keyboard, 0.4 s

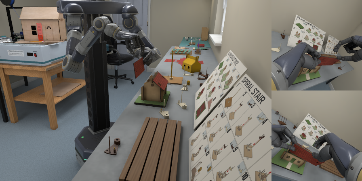R 13 187 1051, 39 92 -11, 88 -40 -25, 18, tips 15 30 124, 24 63 126, 7 63 125, -9 40 66, -21 39 59. L 44 244 1124, -22 30 -93, -95 14 27, 0, tips 15 -39 124, 24 -50 125, 6 -51 125, -10 -42 57, -21 -38 54. Base. Camera 438, 0 35 94, 100 0 0

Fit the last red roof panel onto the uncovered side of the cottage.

R> x15 thumb 0 8 1 index 0 -9 0 middle -1 -9 0 L> d7 f2 w3 i3 j10
